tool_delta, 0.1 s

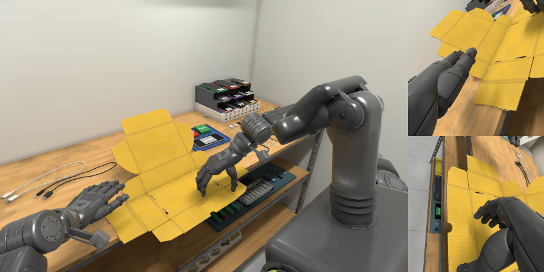R 57 499 588, 0 100 0, -98 0 -19, 80, tips 15 -1 124, 21 94 125, 4 94 125, -13 95 122, -27 94 107. L -232 488 439, 5 94 34, -15 35 -93, 30, tips 56 -104 75, 27 -143 97, 4 -153 102, -18 -145 98, -40 -123 85. Base. Camera 1384, 1 47 88, 100 -3 0

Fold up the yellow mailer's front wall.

R500499501500500500499t500500500i500500500m500500500r500500500l500502500 L501499500500501500500t501500500m500500500r500500500l500500500 B469499501
